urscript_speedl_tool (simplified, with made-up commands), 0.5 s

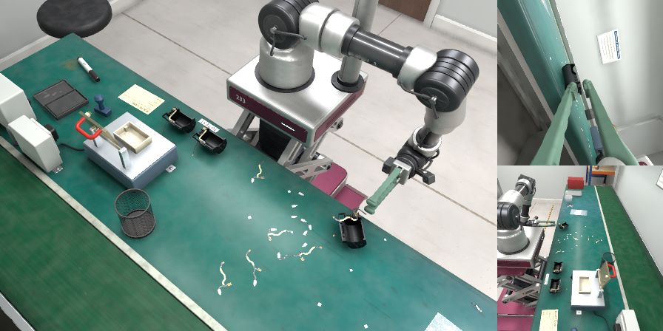R 329 940 635, -64 -8 -76, -1 -99 11, 12. Camera 982, 2 78 63, 100 -2 0

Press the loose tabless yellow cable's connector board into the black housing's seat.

speedl(in_tool([0.000, 0.003, -0.006, 0.02, -0.01, 0.05]), a=5)
rq_move(223)
